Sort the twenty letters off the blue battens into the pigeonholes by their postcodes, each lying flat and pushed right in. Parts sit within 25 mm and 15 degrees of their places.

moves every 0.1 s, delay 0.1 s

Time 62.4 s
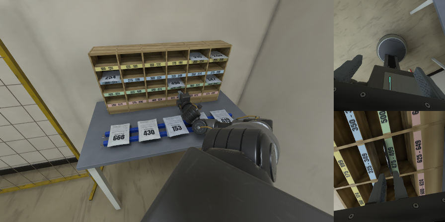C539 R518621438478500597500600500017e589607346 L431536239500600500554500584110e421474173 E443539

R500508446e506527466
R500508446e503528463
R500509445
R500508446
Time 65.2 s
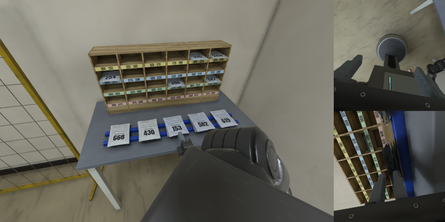C539 R516651381474500597500600500017e589634295 L431536239500600500554500584110e421474173 E443539

R500500500
hold
hold
hold
R500492499
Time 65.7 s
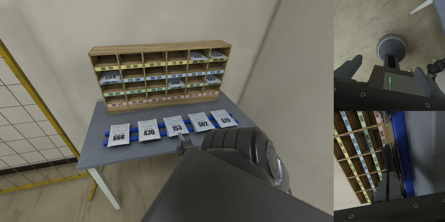C539 R516651381474500597500600500003e589634295 L431536239500600500554500584110e421474173 E443539

R500482499e504496504
R499467499e506494506
R498457501501500500500e504495508
R493451507503500500500e497500512
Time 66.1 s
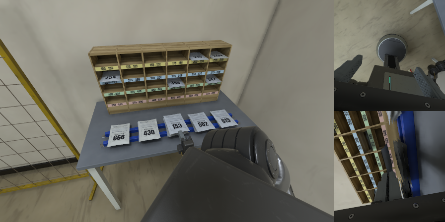C539 R516644380474500597500600499003e591633296 L431536239500600500554500584110e421474173 E443539

R488451515504501501500e488507519
R484453521505501501500
R481455525506501501500
R480456526506501501500
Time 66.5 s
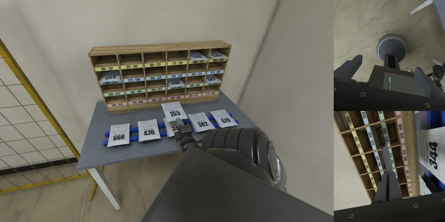C539 R511624386475496597499600504003e587635303 L431536239500600500554500584110e421474173 E443539

R480456526505501502500
R480456525505500502500
R480456525506500501500
R480456526506501501500
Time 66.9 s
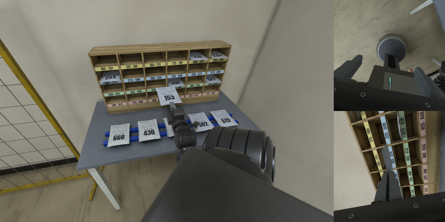C539 R503606396476488596497599511003e574640317 L431536239500600500554500584110e421474173 E443539

R480457526506501501500e464497540
R480458525505501501500e467493540
R482460523505500501500
R486468518504500501500
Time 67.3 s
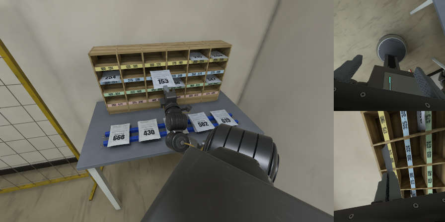C539 R495588407478480596496598519003e559639332 L431536239500600500554500584110e421474173 E443539

R491479511503500501500
R496490505
R499496501
hold
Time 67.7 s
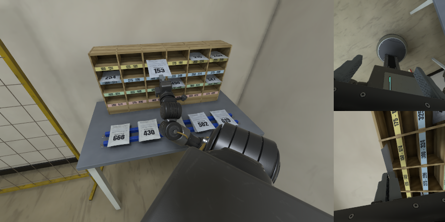C539 R490579413478476595495597523003e552636340 L431536239500600500554500584110e421474173 E443539

hold
hold
R498498506498500499500
R496495515496500499500
R494490527492500498500
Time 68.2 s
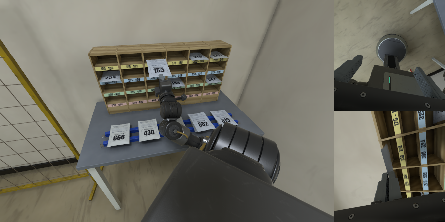C539 R490579413478477595495597522003e552636341 L431536239500600500554500584110e421474173 E443539

R492488537489500498500
R490487544488500498500
R490489546489500498500
R491495546491500498500
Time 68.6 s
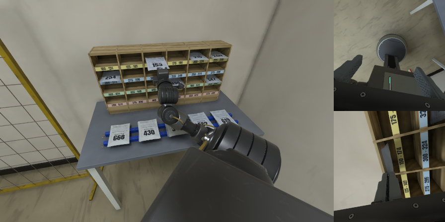C539 R487574427478490597498600510003e548626353 L431536239500600500554500584110e421474173 E443539

R492503544494500498500
R492509539497499499500
R492511534
R493509525
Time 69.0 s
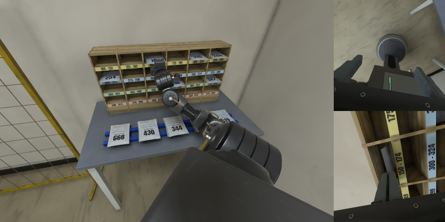C539 R483574446479499598500600501003e549617361 L431536239500600500554500584110e421474173 E443539

R495504515500499500514
R498501506
R499500502
R500500500
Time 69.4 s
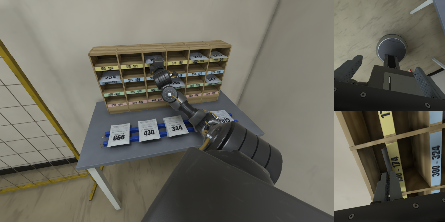C539 R481577453478500598500600500013e546617362 L431536239500600500554500584110e421474173 E443539

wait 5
R500499500
hold
hold
hold
R502499491e506499499
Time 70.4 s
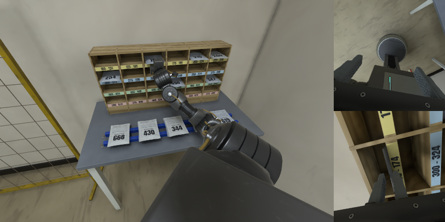C539 R481577453478500597500600500017e546617362 L431536239500600500554500584110e421474173 E443539

R504500480e511501497
R505506466e514506492
R504513455e509512488
R502523451
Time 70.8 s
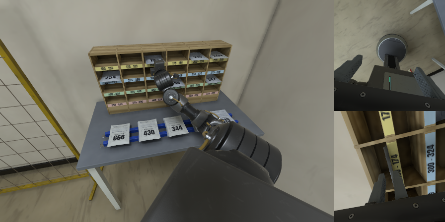C539 R483577446478500597500600500017e550618360 L431536239500600500554500584110e421474173 E443539

R499531452
R497534454
R496535454
R496535453e472544449
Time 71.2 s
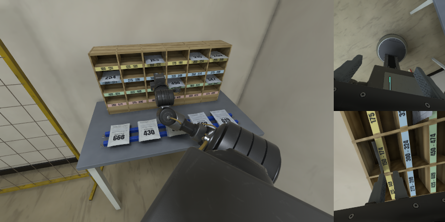C539 R483588426477500597500600500017e548629350 L431536239500600500554500584110e421474173 E443539

R497535453e475542440
R497535453e483536439
R497535453e492528440
R497535452e495524433
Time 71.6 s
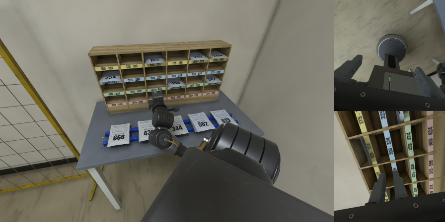C539 R481602407477500597500600500017e540645328 L431536239500600500554500584110e421474173 E443539

R497535452e500519432
R496533453e507512439
R496534453e513506446
R496533454e515502450
